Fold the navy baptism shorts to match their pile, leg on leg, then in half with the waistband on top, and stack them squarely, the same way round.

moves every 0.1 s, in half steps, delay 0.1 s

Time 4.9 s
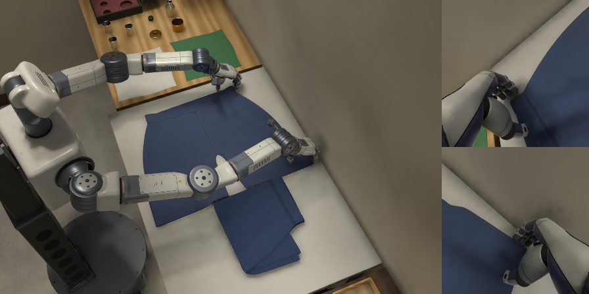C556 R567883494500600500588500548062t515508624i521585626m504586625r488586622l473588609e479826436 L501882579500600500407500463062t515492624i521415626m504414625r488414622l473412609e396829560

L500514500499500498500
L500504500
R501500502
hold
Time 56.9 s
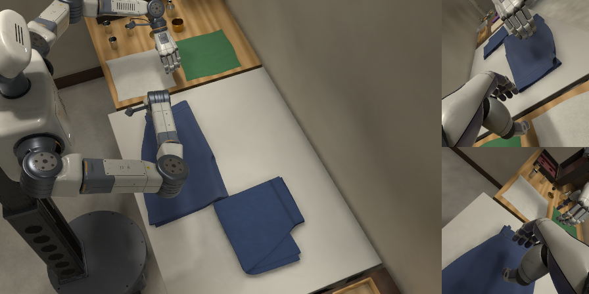C556 R432857521503600494462507592055t515512625i521582625m504582626r487583622l473585609e458796424 L439858590503599490462510592055t515488624i521418626m504419625r488418622l472415609e359786594

hold
R498500504 L500500500
R498504514 L506502485
R495506526 L513502467
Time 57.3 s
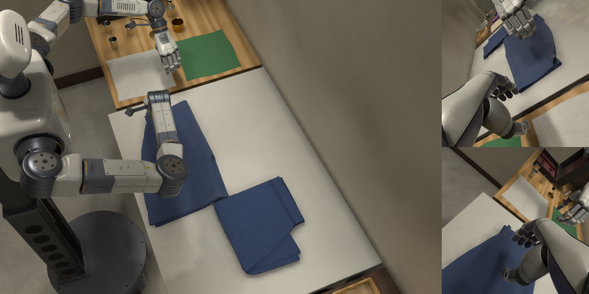C556 R432857522503600494462507592055t515512625i521582625m504582626r487583622l473585609e458796424 L439858589503599490462510592055t515488624i521418626m504419625r488418622l472415609e360786594

R492510536 L519506455
R492514542 L521508451
R490518546 L521514449
R491520547e473520543 L522518446
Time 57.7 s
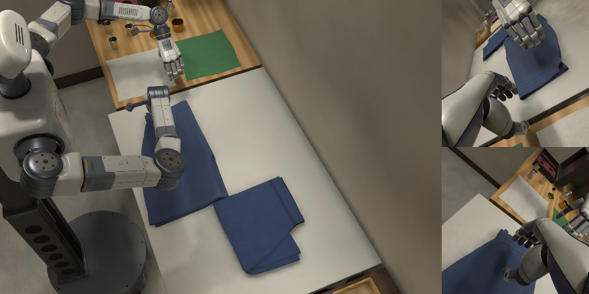C556 R430860529503600494462507592055t515512625i521582625m504582626r487583622l473585609e455797430 L443859580503599490462510592055t515488624i521418626m504419625r488418622l472415609e361787593

R491524544e466530541 L523522447
R492530542e465528540 L522524450
R492532539 L520530450
R494534535 L519534455
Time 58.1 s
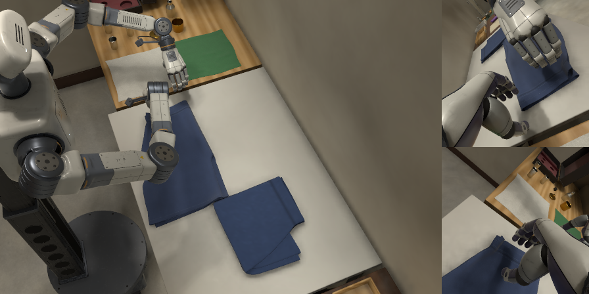C556 R428865538502600494462507592055t515512625i521582625m504582626r487583622l473585609e449802439 L447864570503599490462510592055t515488624i521418626m504419625r488418622l472415609e364790592

R493536528 L518534461
R494536522 L515536466
R496538518 L511538472502500499500
R497540515500500500500 L509540476e516516488
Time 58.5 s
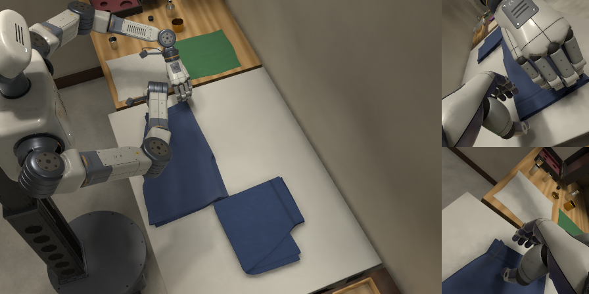C556 R427872544503600494462507592055t515512625i521582625m504582626r487583622l473585609e443805445 L450871562503599490462510592055t515488624i521418626m504419625r488418622l472415609e368795589

R497540510 L508542481e516516488
R496540508 L506544485
R499538506 L504542489
R498532504 L504536492
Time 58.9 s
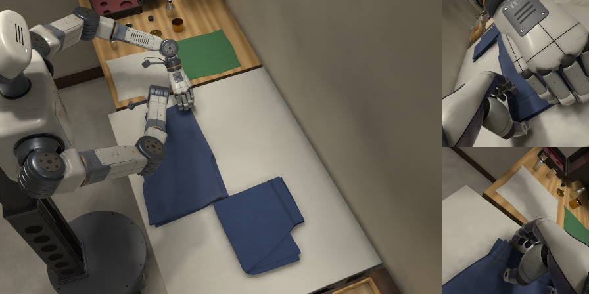C556 R427881546502600493461507592055t515512625i521582625m504582626r487583622l473585609e438808449 L452880558503600491462510592055t515488624i521418626m504419625r488418622l472415609e371799586

R500518500 L502522496
R500506500
hold
L500500500
hold
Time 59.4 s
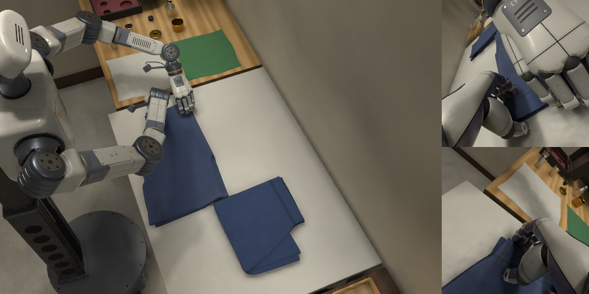C556 R426884546503600494461507592055t515512625i521582625m504582626r487583622l473585609e436810450 L452884558504600491462510592055t515488624i521418626m504419625r488418622l472415609e373802584

R500502500 L500502500
R500504500 L500504500
R500506500 L500506500
R500506500 L502506499
R500506500 L502506499
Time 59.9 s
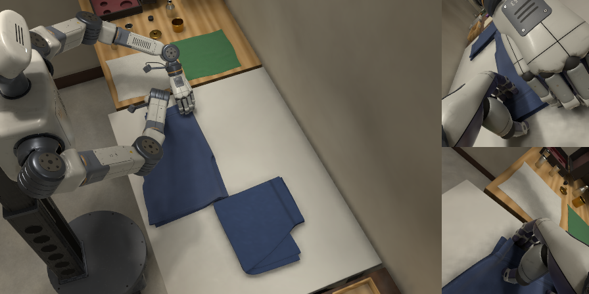C556 R426885546503600494461507592055t515512625i521582625m504582626r487583622l473585609e435810450 L452884558504600491462510592055t515488624i521418626m504418625r488418622l472415609e373802584

R502506499
R502506499m500501500 L500506500
hold
R502506499
